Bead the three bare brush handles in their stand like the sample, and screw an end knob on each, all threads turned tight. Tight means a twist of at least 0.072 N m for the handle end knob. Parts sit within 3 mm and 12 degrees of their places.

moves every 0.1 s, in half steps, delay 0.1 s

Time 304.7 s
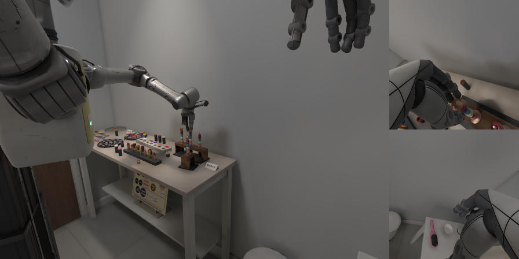C515 R550487338500600500591500541103t509490633i525612635m507613635r489613631e459447270 L493578536501600499534499406021t516467634i525431635m507431635r489456572e421501542

Lt500496499i500502500m500502500r500500499
L496498501501496502500t501487496i499506498m499505498r500500497
L496498501501506502500t502480493i499509497m499509496
L497498500500544500500t501483494r500500497
L499498498500584500500t501486495r500500497
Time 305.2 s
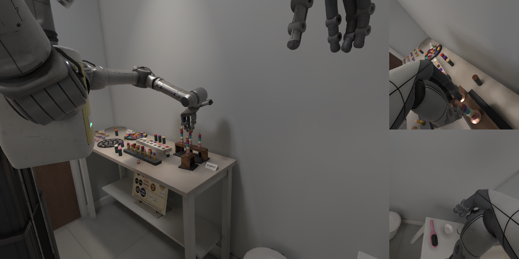C515 R550486338500600500591500541103t509490633i525612635m507613635r489613631e459447270 L492578536500600500557500418009t517461633i525436635m506435635r489456569e426502540

L494498499500602500500t500488496m500507497r500500497e434478525
L493498500500606500500t500489497i498506498m500506498r500500497
L494498499499608498500t500491497m500505498r500499497
L496498501499608498500t500492497i499505498m500504498r500499497e404478523
L496498501499610498500t499493498i499503499m500503499r500499497
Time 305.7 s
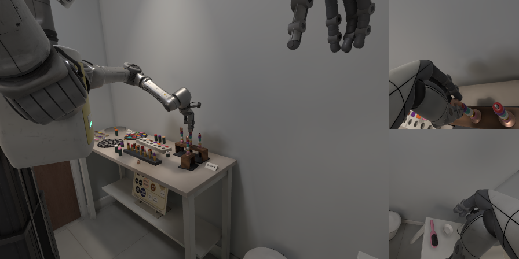C515 R550486338500600500591500541103t509490633i525612635m507613635r489613631e459447270 L492578536499600500474500403009t517461634i525436635m506436635r489456565e409498546

L496498501499610498500t499494498r500499497e413472511
L496498501498608497500t499493498
L494498502498600497500t499493498i500504499r500499498
L496496501499564496500t499493498r500499499
Lt499493498
